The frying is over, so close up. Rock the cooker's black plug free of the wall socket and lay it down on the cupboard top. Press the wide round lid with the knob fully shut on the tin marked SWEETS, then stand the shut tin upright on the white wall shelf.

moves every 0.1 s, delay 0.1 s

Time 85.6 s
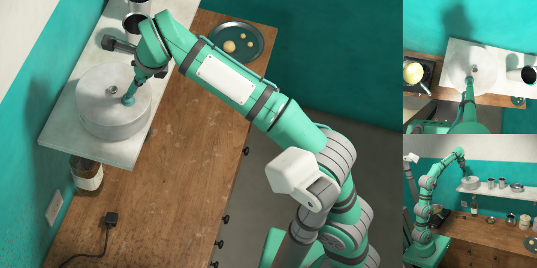C559 R472789448471594517497481598000e574748386

R487507499
R494509499501499500500
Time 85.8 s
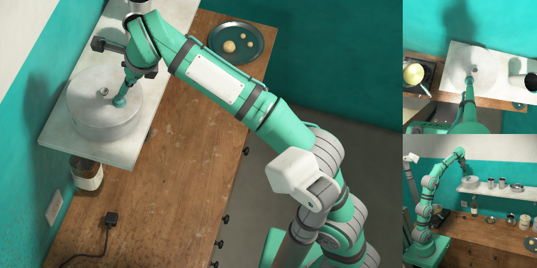C559 R468790448472595516495482598000e570750388

R500506498
R500504498500500501500
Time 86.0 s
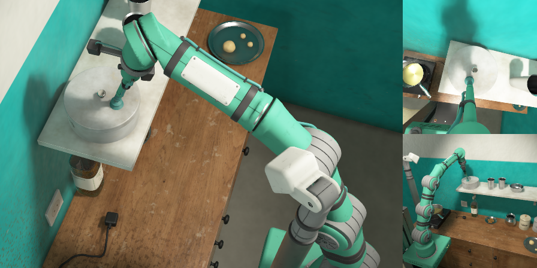C559 R467792448472595516494482598000e568751389

R501504498
hold
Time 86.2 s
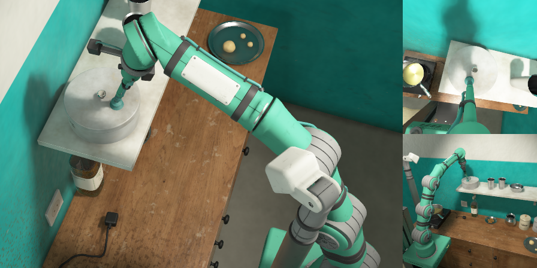C559 R467792448472595515494483598000e568751389

hold
R500505499500500500530
hold
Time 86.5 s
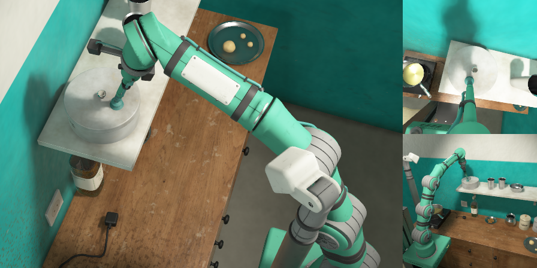C559 R467793448472595515494483598000e568751389

hold
hold
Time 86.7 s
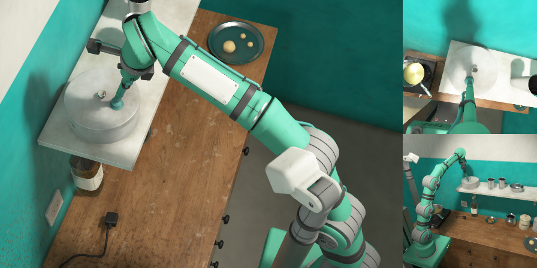C559 R467793448473595514494483598000e567751390

hold
R502499497
